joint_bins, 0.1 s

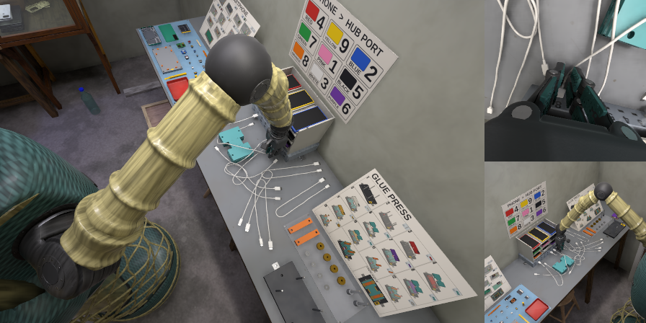R joints 132 11 -4 99 -11 -28 26, 772 -353 34, 6 -3 -100, 45 89 0, 15. Torso joints 653. Base. Camera 191 -501 943, 44 21 -87, 59 -80 10

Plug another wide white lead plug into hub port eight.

129 128 128 129 128 129 128 0 128 128 128 128
